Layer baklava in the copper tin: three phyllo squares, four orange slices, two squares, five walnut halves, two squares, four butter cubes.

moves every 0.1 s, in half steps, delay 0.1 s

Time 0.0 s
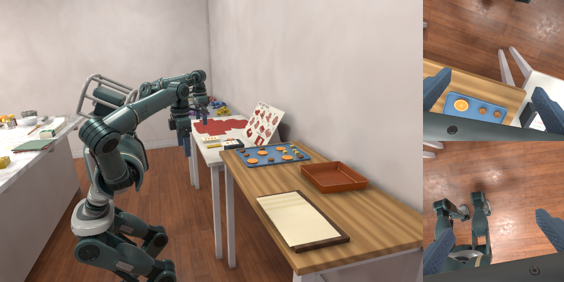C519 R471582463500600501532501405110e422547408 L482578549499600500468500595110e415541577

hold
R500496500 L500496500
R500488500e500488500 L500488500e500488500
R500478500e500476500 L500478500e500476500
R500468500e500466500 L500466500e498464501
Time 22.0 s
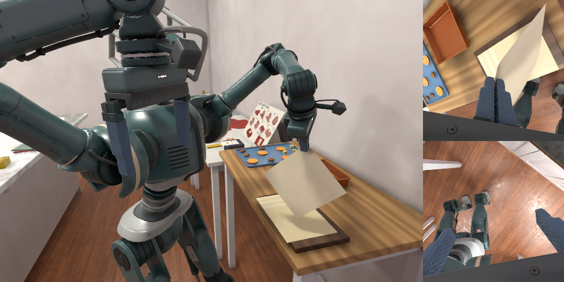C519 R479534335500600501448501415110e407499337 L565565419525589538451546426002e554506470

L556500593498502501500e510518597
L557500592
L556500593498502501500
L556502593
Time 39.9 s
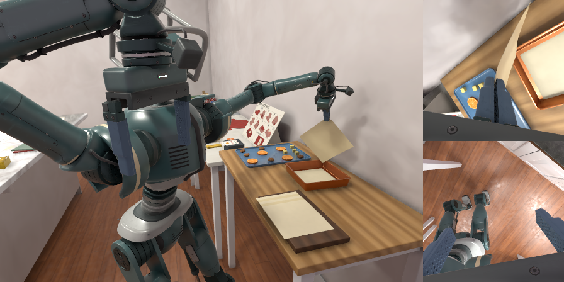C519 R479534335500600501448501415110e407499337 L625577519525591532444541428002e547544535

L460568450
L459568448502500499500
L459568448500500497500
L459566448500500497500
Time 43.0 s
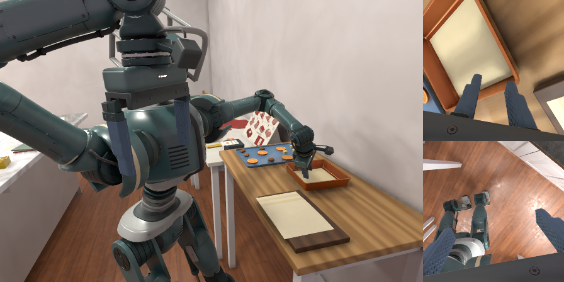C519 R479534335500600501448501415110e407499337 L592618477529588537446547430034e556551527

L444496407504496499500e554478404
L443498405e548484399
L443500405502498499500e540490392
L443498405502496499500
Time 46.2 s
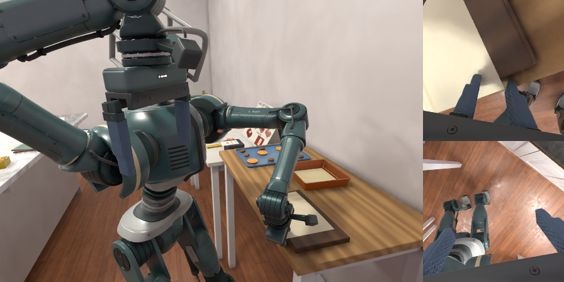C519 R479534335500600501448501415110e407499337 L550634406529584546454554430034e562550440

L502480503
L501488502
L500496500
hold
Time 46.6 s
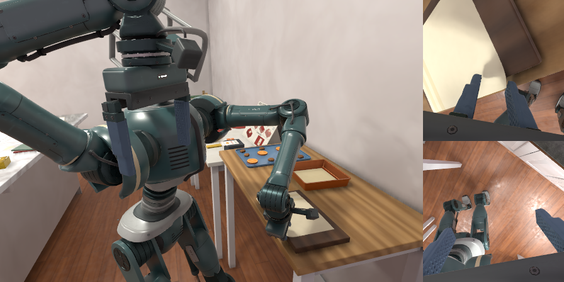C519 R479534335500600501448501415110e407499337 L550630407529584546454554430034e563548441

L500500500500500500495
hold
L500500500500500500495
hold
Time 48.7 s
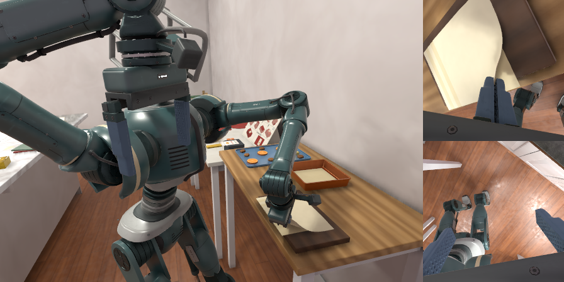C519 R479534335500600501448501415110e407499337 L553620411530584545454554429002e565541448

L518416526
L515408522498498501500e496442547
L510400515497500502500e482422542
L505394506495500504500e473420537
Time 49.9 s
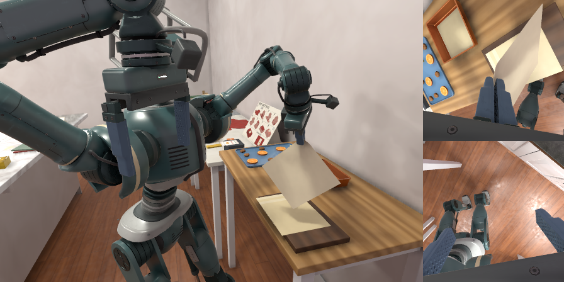C519 R479534335500600501448501415110e407499337 L566565431525589538451545426002e556508484

L562500591498502501500
L562500591
L560502593500502500500
L562500591500504500500e485540578
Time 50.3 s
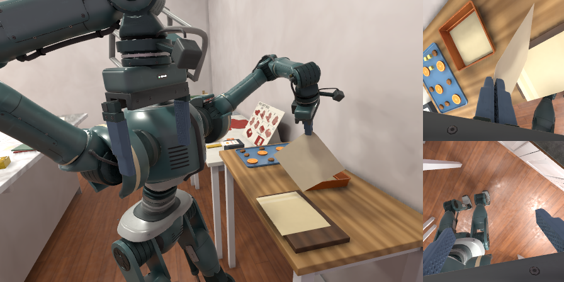C519 R479534335500600501448501415110e407499337 L580565450524590536449543426002e557516505

L562500591498504501500e480540572
L562500591e481542563
L562500591500502500500
L562500591500502500500
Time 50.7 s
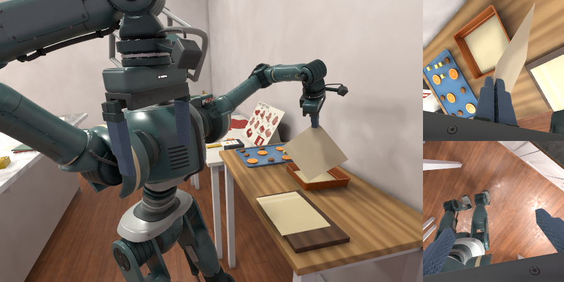C519 R479534335500600501448501415110e407499337 L593565470524591534447541426002e553525521

L562500591498502501500
L562500591
L563500593500502500500
L562500591500502500500
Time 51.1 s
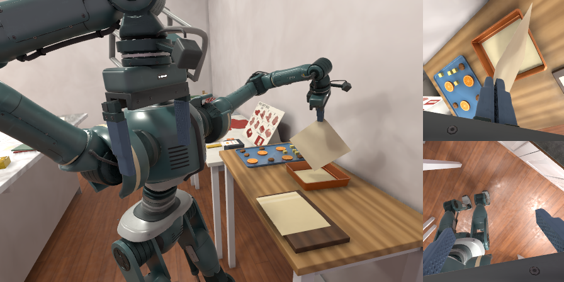C519 R479534335500600501448501415110e407499337 L606565490523592532445540426002e550534530

L562500591498502501500
L562498591
L561498590500502500500
L554498578499504498500
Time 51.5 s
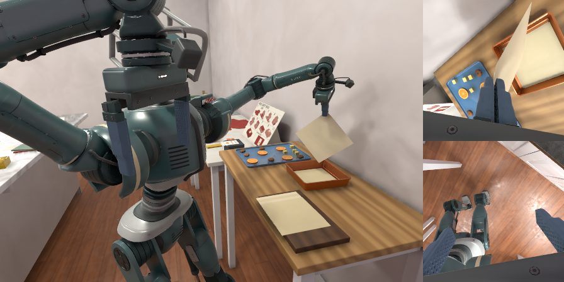C519 R479534335500600501448501415110e407499337 L619566510522593531444538426002e548539533

L543498561
L526496533
L510498510
L502498499
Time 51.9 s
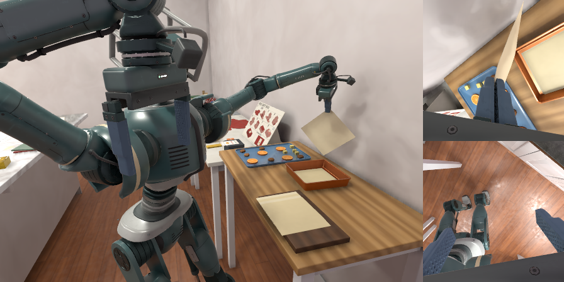C519 R479534335500600501448501415110e407499337 L628566523523593529443537427002e549539533

hold
hold
hold
hold
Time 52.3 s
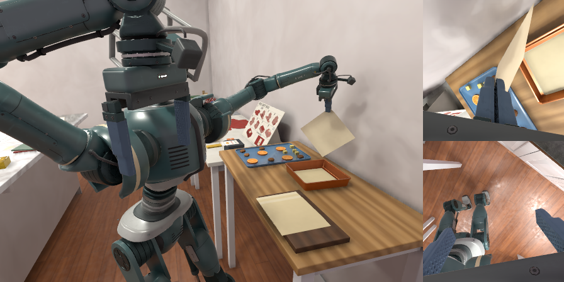C519 R479534335500600501448501415110e407499337 L628565523523593530443538427002e549539532

hold
hold
hold
hold
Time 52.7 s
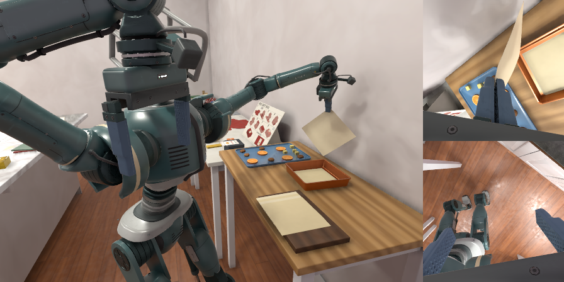C519 R479534335500600501448501415110e407499337 L628565523523593529443538427002e549539532

hold
hold
hold
hold
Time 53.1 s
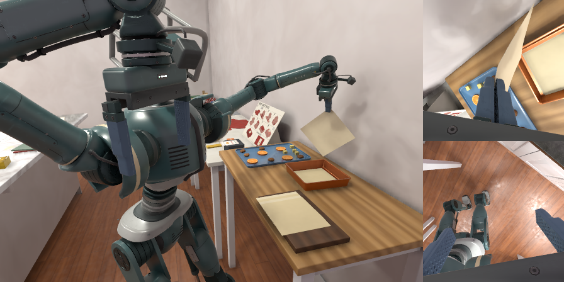C519 R479534335500600501448501415110e407499337 L628565523523593529443538427002e549539532

hold
hold
hold
hold
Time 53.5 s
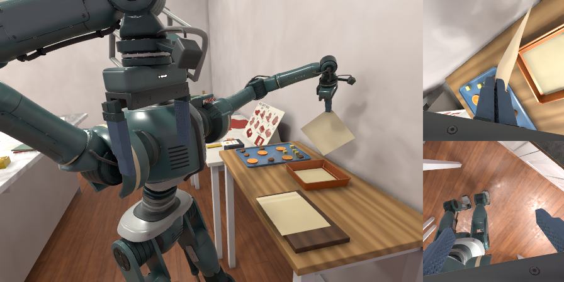C519 R479534335500600501448501415110e407499337 L628565523523593529443538427002e549539532

hold
hold
hold
hold
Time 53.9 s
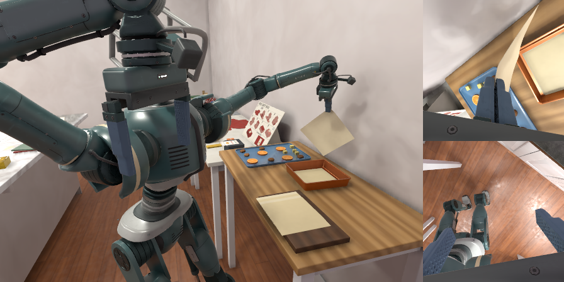C519 R479534335500600501448501415110e407499337 L628565523523593529443538427002e549539532

hold
hold
hold
hold
L497530500502500499500
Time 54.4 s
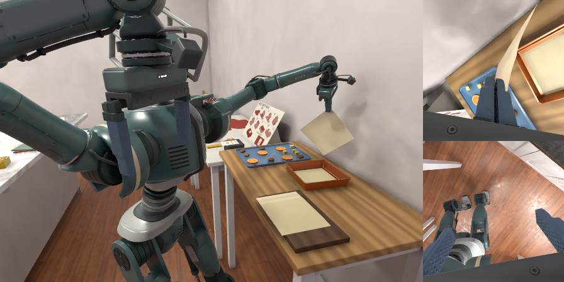C519 R479534335500600501448501415110e407499337 L628565523523593529443538427002e549539532

L493558498506500498500
L482572484506500498500
L470572465503500498500
L461570454502500496500
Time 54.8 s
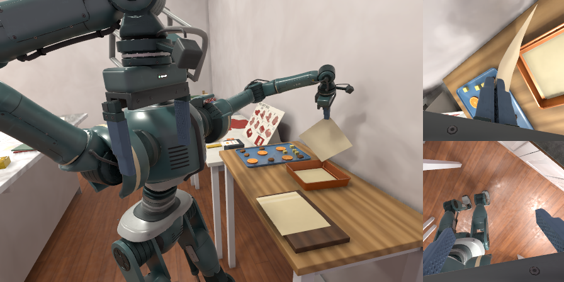C519 R479534335500600501448501415110e407499337 L626575521524591532443541428002e547544535

L459568451
L459566448502500499500
L459566448502500499500
L458568449502500499500
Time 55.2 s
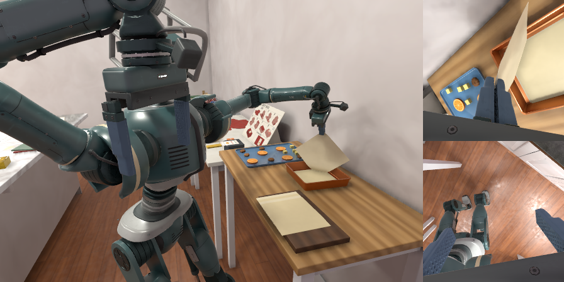C519 R479534335500600501448501415110e407499337 L618590511527590534445543429002e545550538

L459566451502500499500
L463562453
L465560456e512506493
L468560459502500499500e514506489
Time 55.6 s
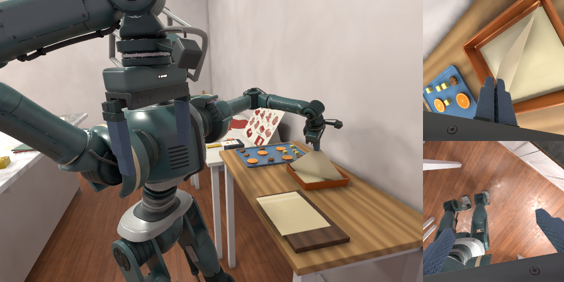C519 R479534335500600501448501415110e407499337 L609604500528589536445545430002e545551538

L469558461e519508485
L470556462
L473556465
L478548472
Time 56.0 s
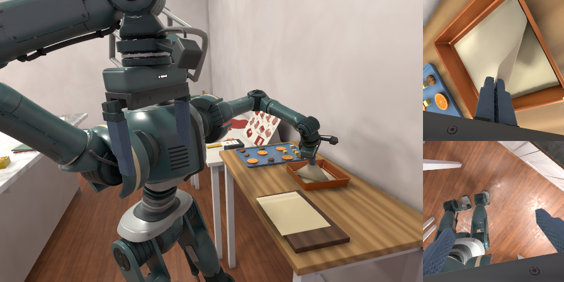C519 R479534335500600501448501415110e407499337 L603617492528589537446546430002e549553535

L481542476
L484538480
L485534481
L490520490e508512494
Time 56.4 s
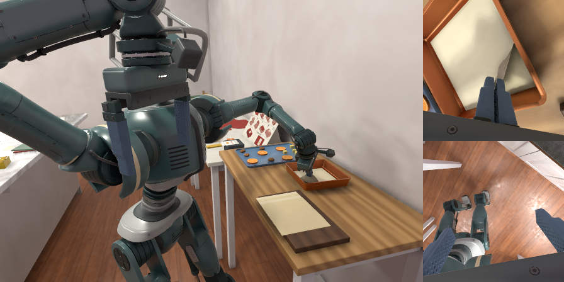C519 R479534335500600501448501415110e407499337 L598627486528589537446546430002e553553531

Le500510500
hold
hold
L500500500502500499512
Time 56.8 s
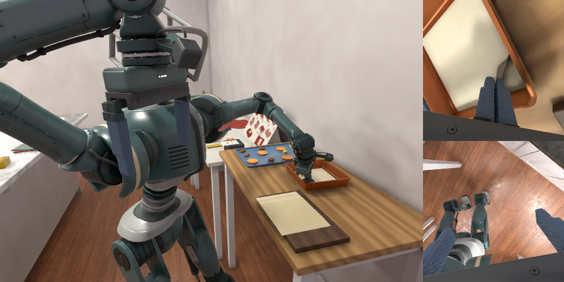C519 R479534335500600501448501415110e407499337 L597629485528589537446546430002e554554530

hold
hold
hold
hold
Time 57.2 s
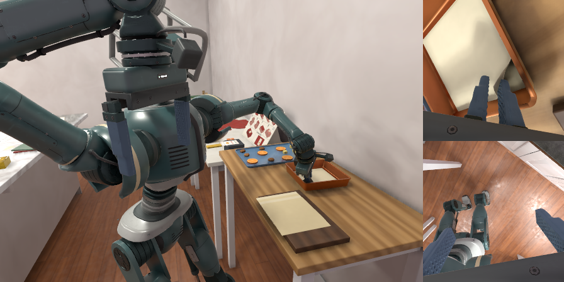C519 R479534335500600501448501415110e407499337 L597629485529588537446547430014e554554530

hold
L495474491
L490446485
L490420485
L493406491
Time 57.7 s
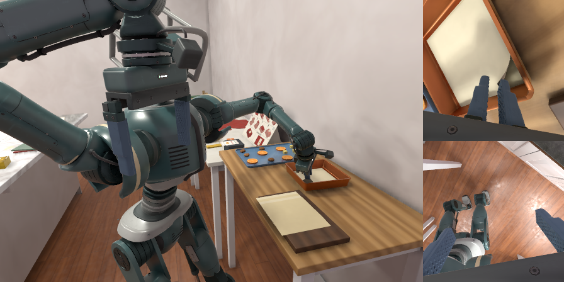C519 R479534335500600501448501415110e407499337 L596624483529588537446547430014e554553530

L496408495
L500426500
L500458500
L500486500
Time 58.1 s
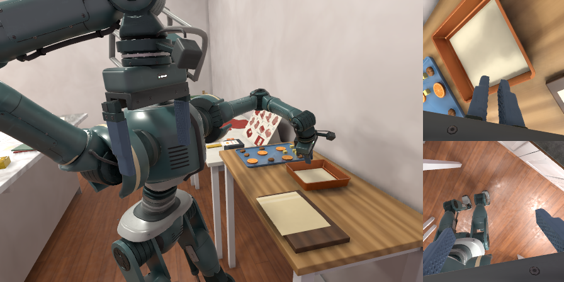C519 R479534335500600501448501415110e407499337 L595605482529588537446547430014e552551532

hold
hold
B500501503
B503503512
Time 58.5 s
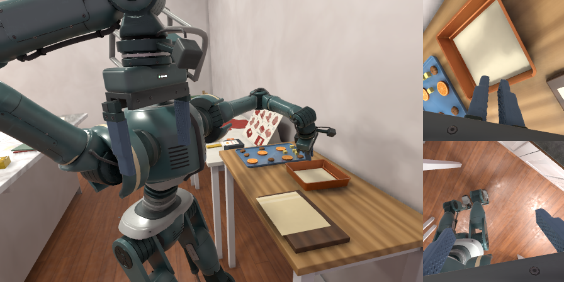C519 R479534335500600501448501414110e407499337 L595603482529588537446547430014e552551532

B506505525
B510507538
L503502500 B513510550
B515512560
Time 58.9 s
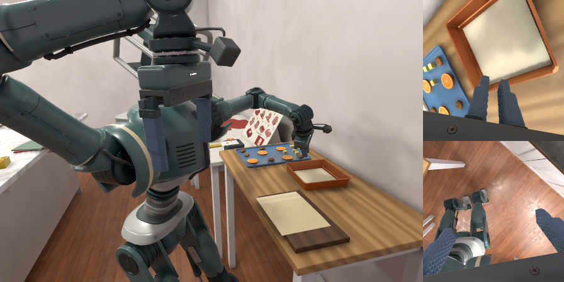C519 R492534338500600501456501410110e416499334 L594603495526588540452547426014e548551539

B516514567
B517515572
B518516576
B519516576
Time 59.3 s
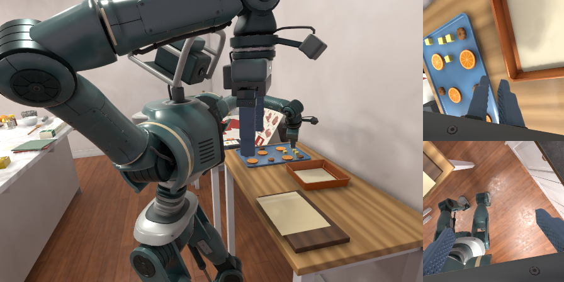C519 R520534349500600501475501403110e446499330 L589603524517588544468547418014e535551556

B518515574
B517514569
B515513563
B513511554
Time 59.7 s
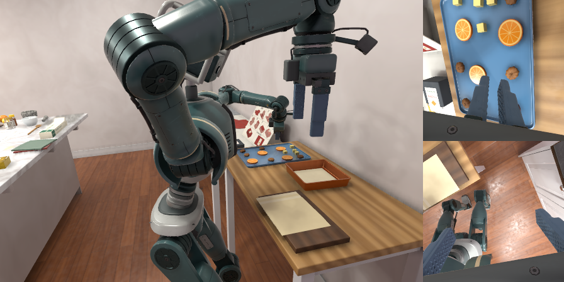C519 R548534367500600501496501400110e480499333 L577603552507588546487547413014e517551573

B511509543
B508506531
B504504518
hold
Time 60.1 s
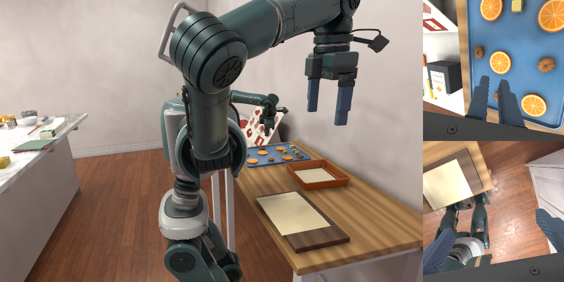C519 R561534380500600500508500400110e499499339 L568604567501588547497547412014e504551581

hold
hold
hold
hold
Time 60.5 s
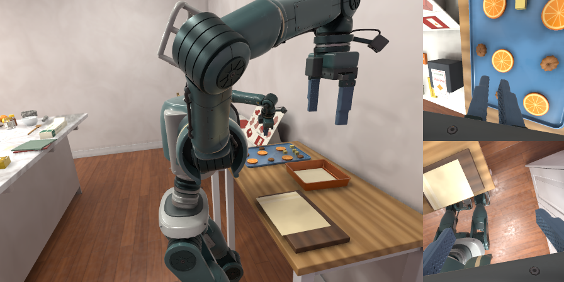C519 R561534380500600501509501400110e501499339 L567603567501588547497547412014e503551582

hold
hold
L480520488487500500540
L459540474474500500540
L445552469467500500540
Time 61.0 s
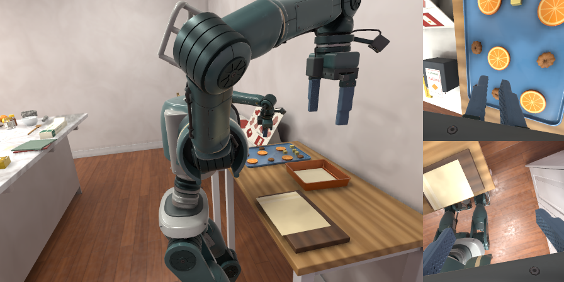C519 R561534380500600501509501400110e501499339 L564606566501591542497542409021e501551582

L443554466464500503540
L444554465463500501539
L444552465464500500500
L447548468467500500500
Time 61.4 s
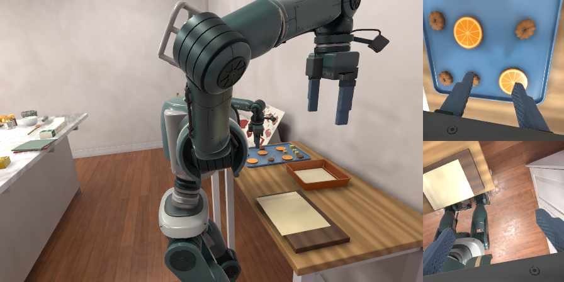C519 R561534380500600501509501400110e501499339 L552618558501599517497517401057e487556584

L456540473471500502500
L475524484483500501500
hold
hold
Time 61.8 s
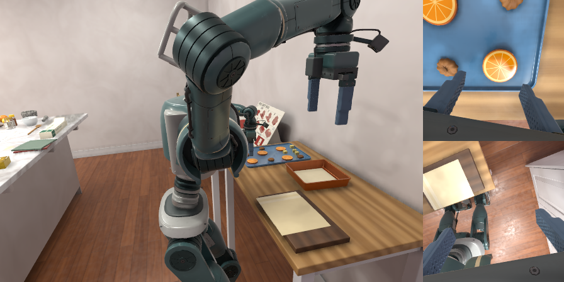C519 R561534380500600501509501400110e501499339 L545625554500600500497500400074e476559582

hold
L506516495
L510534490
L510540490
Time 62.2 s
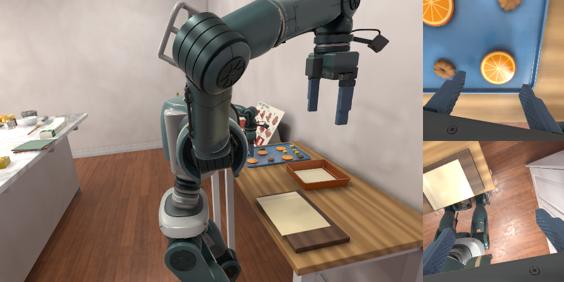C519 R561534380500600501509501400110e501499339 L546627553500600500497500400074e477559583

L508538494
L505536496
L502532499
L500518500
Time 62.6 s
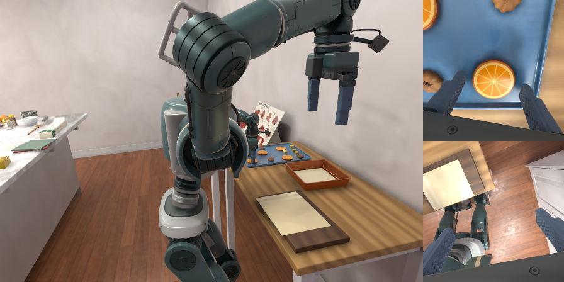C519 R561534380500600501509501400110e501499339 L547635552500600500497500400074e482558583

hold
hold
L500498500500500500480
hold
